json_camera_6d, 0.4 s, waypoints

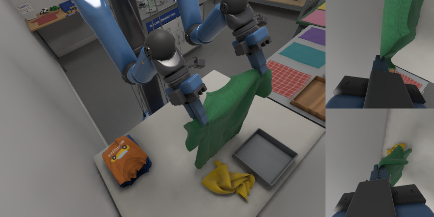R 107 31 439, 51 82 25, -59 13 80, 6. L 322 -126 515, 51 82 25, -25 -13 96, 3. Base. Camera 796, -16 -61 -78
{"right": {"position": [0.107, 0.031, 0.439], "rotation": [-0.621, 0.557, -0.551, -0.593, 0.126, 0.796], "gripper": 0.006}, "left": {"position": [0.322, -0.126, 0.515], "rotation": [-0.823, 0.552, -0.136, -0.248, -0.132, 0.960], "gripper": 0.003}, "base": [0.000, 0.000, 0.000]}

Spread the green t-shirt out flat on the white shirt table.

{"right": {"position": [0.116, 0.044, 0.435], "rotation": [-0.494, 0.524, -0.694, -0.706, 0.223, 0.672], "gripper": 0.005}, "left": {"position": [0.333, -0.114, 0.512], "rotation": [-0.847, 0.530, -0.037, -0.166, -0.199, 0.966], "gripper": 0.000}, "base": [0.000, 0.000, 0.000]}
